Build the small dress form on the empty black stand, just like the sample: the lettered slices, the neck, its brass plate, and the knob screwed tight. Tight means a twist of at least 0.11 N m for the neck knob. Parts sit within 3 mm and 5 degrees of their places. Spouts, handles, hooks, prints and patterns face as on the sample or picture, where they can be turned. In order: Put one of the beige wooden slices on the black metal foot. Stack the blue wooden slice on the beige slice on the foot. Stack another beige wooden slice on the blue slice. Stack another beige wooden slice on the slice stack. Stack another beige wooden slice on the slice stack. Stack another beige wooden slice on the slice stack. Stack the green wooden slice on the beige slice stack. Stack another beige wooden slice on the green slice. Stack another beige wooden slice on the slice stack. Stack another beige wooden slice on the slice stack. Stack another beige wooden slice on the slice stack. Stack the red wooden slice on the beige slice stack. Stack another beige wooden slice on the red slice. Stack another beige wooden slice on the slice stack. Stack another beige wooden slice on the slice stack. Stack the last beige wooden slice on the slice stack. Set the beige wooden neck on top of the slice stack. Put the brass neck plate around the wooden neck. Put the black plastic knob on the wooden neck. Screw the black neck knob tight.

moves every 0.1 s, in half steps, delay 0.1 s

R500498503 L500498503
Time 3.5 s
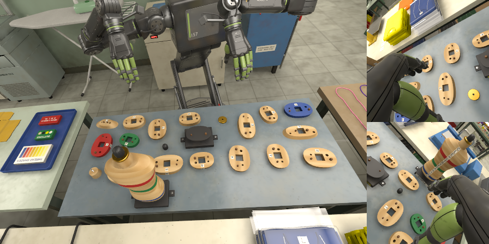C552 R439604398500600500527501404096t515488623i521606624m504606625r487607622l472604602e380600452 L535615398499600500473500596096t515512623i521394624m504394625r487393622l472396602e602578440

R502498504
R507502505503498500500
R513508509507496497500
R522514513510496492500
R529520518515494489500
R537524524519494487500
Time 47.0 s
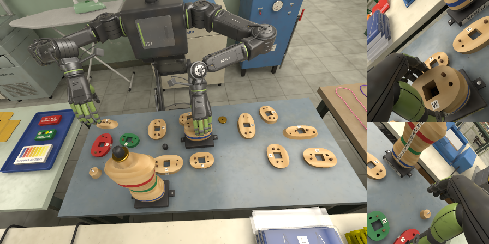C552 R409618364501600500526500403091t515495625i521601625m504601625r487601622l472601604e340593425 L497657365500600501498499600079t515499625i521405625m504406625r487409622l472409609e566601423

R613510545500506493500t500499500 Lt501508500i500492500m500491500r500490500l500489495
R613524547501508491500 Lt500507499i500494500m500494500r500491500
R608540544501510488500e563510449 Lt500504499r500493500l500495498
R602552542501510488500 L500496500l500499499
R596562540501510488500 L499484502
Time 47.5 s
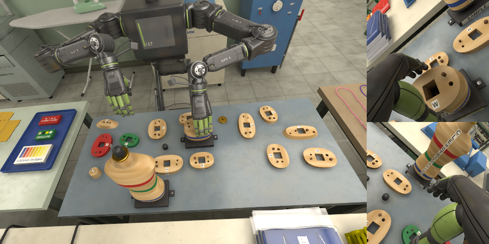C552 R439625375509600500519499402092t515493624i521600625m504600625r487601622l472600604e357595411 L497657365500600501498499600095t515508624i521399626m504397625r487397622l472399604e566601423

R593570538501510488500 L499468502e503478500
R590574538501508488500 L500448503
R590574538501508488500 L499438504
R589576537502510490500 L499446504
R589576537502508490500e588554489 L500460503501500498500
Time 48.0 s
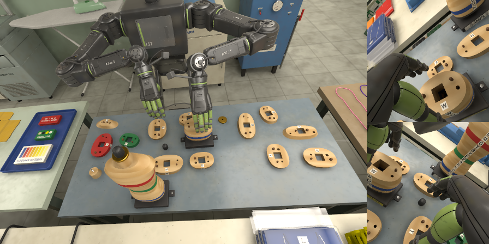C552 R465645385519598501510499401092t515493624i521600625m504600625r487601622l472600604e379610402 L497645366500600500498500600095t515509624i521400626m504397625r487397622l472398603e567595423

R587574536501506491500 L499478502
R581568534500506493500
R563554529501504496500
R541534521501502496500
R519516511500502497500
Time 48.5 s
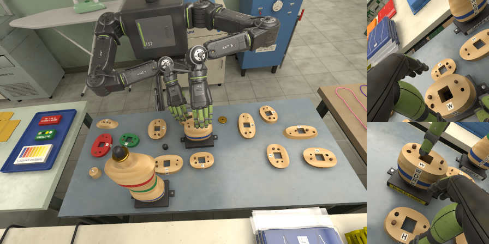C552 R486664393525597501505500400092t515493624i521600625m504600625r487601622l472600604e398622403 L498642365500600501498499600095t515509624i521400626m504397625r487397622l472398603e566593423

hold
R499498502
hold
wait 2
R496498502
R493498503
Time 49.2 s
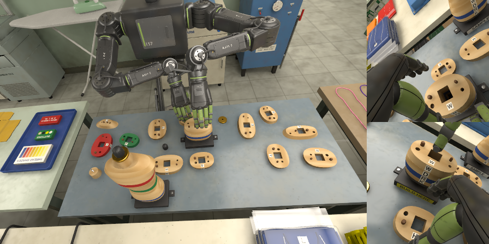C552 R488665394526597501504500400092t515493624i521600625m504600625r487601622l472600604e399623403 L498642365500600501498499600095t515509624i521400626m504397625r487397622l472398603e566594423

R494498501
hold
hold
hold
R497516508500498500500e497502500
R495534514
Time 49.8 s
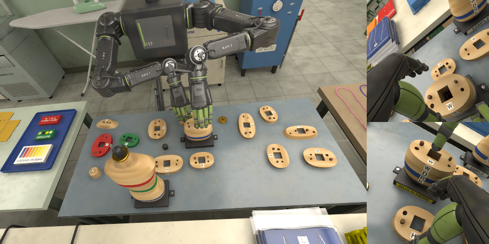C552 R487665394526597501504500400092t515493624i521600625m504600625r487601622l472600604e398623403 L498642365500600501498499600095t515509624i521400626m504397625r487397622l472398603e566594423

R496544512500498500500
R497550508
R498544503
R496534502
R499518502
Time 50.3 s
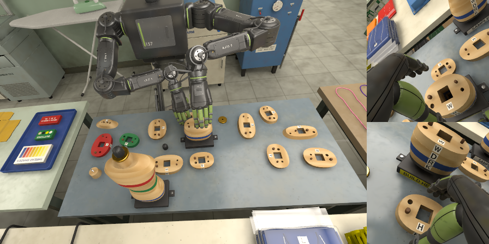C552 R487678396525597502506500400092t515493624i521600625m504600625r487601622l472600604e398629406 L498642365500600501498499600095t515509624i521400626m504397625r487397622l472398603e566594423

hold
hold
hold
Rt500512500i500488500m500487500r500488500l501487505
hold
Rt500511500i500489500m500488500r500489500
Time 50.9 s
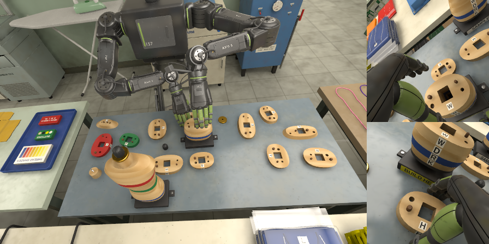C552 R487679396525597502506500400078t515500625i521593626m504593625r487594622l472593607e398630406 L498642365500600501498499600095t515509624i521400626m504397625r487397622l472398603e566594423

Rt499500500i500501500m500500501l500499501
Rt500515501i500495501m500498500
Rt501530498i499488500m500494499
Rt502537496i499483500m500491499r500495500
Rt501534496i499482499m500490499
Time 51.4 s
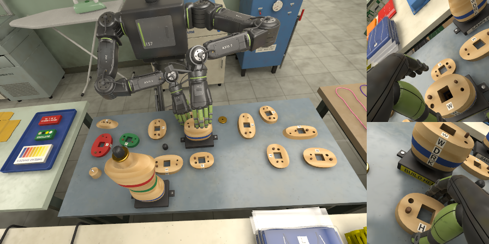C552 R487679396526597502506500400070t516505625i521590626m504591625r487589622l473589609e398630406 L498642366500600501498499600095t515509624i521400626m504397625r487397622l472398603e566594423

R497486500t501535495i500479499m501487499l500497500
R497464500e500478490
R485438497e487464484
R462416491e465454483
R433414480e436450487
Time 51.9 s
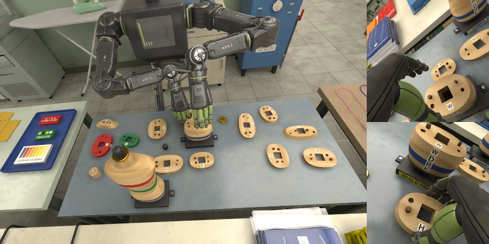C552 R485670395526597501506500400069t516505625i521589626m504590625r487588622l473586609e394623404 L498642365500600501498499600095t515509624i521400626m504397625r487397622l472398603e566594423

R410426472e406454498
R394440467500502500500e392458512
R388446465e385456525
R389450467500502500500e384460536
R389450467e389458547
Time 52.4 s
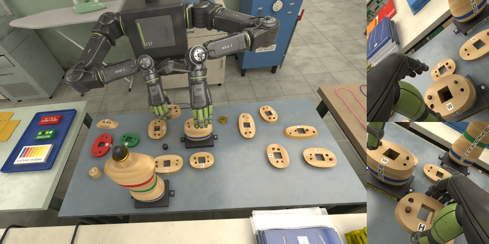C552 R458652387526597501504500400069t516505625i521589626m504590625r487588622l473586609e365611408 L497642365500600501498499600095t515509624i521400626m504397625r487397622l472398603e566594423

R389450467
R391452468502502501500
R405458472
R432468479
R460480487
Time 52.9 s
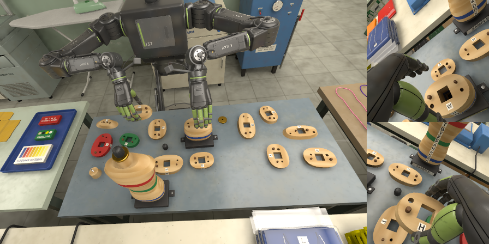C552 R431640379526597501503500400069t516505625i521589626m504590625r487588622l473586609e342602424 L497642366500600501498499600095t515509624i521400626m504397625r487397622l472398603e566594423

R483490496
Rt500535495i499480499r501494500
hold
hold
hold
hold
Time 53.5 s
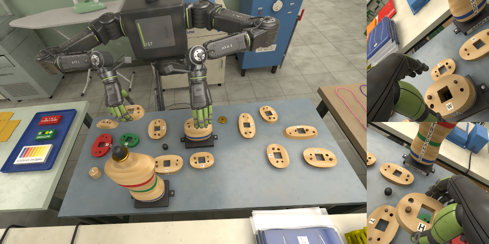C552 R427638377526597501503500400069t516505625i521589626m504590625r488588622l473586609e341602425 L497642365500600501498499600095t515509624i521400626m504397625r487397622l472398603e566594423

R502500501
hold
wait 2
B501503500
B502511500
B504523500
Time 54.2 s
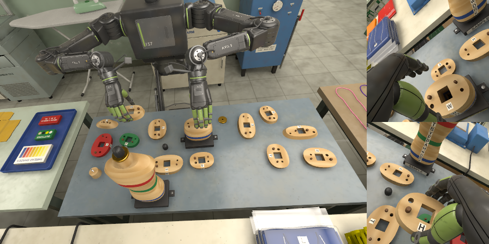C552 R428639377526597501503500400069t516505625i521589626m504590625r488588622l473586609e343602425 L498642365501600501498499600095t515509624i521400626m504397625r487397622l472398603e568594422

Rt499535495 B507534499
R513496502 B509544499
B510552500
B511557500
B511559499
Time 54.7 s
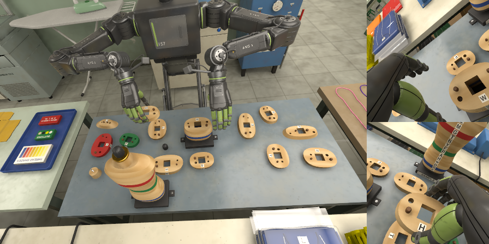C552 R451639373526597501503500400069t515505625i521589626m504590625r488588622l473586609e368602420 L521642361500600501498499600095t515509624i521400626m504397625r487397622l472398603e593594418

B511558499
B511556500
B510550500
B509543500
B507534500
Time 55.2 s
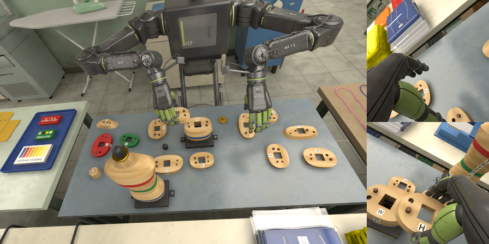C552 R479639368526597501503500400069t515505625i521589626m504590625r488588622l473586609e392602416 L549642356500600501498499600095t515509624i521400626m504397625r487397622l472398603e617594413

B504523500
B502511500
hold
hold
L499498502
